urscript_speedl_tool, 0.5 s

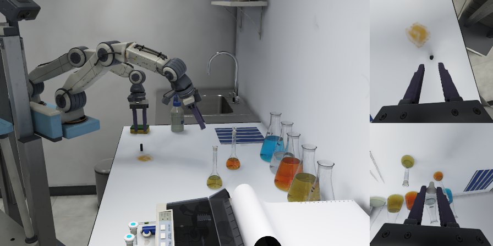R 61 448 1317, 41 89 21, -2 -22 98, 24. L -216 578 1627, 3 98 -18, -98 7 21, 32. Camera 684, 0 32 95, 100 1 0

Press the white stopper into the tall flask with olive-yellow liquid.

speedl(in_tool([-0.041, -0.100, 0.052, 0.31, -0.09, -0.06]), a=5) # right
rq_move(255) # right
speedl(in_tool([0.012, -0.005, 0.057, -0.11, -0.23, 0.13]), a=5) # left
rq_move(152) # left
